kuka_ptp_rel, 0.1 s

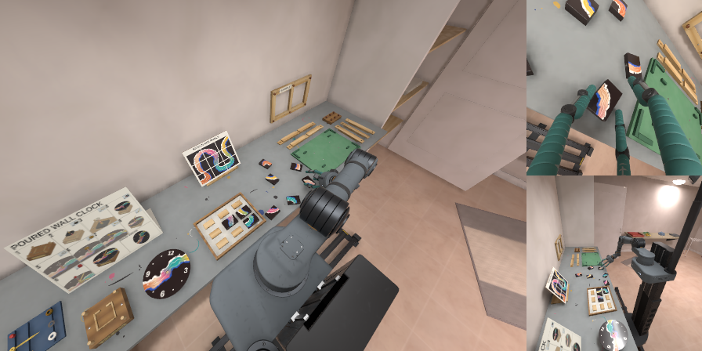R joints 87 -5 93 74 -73 -54 123, 338 -558 42, 74 -10 -67, 66 -10 75, 73. Torso joints 978. Base. Head -41 52. Camera -3 118 955, 47 -41 -78, -65 -76 0

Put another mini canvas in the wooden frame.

PTP_REL {A1 -0.09, A2 -0.01, A3 0.44, A4 -0.68, A5 -0.17, A6 0.06, A7 0.34}
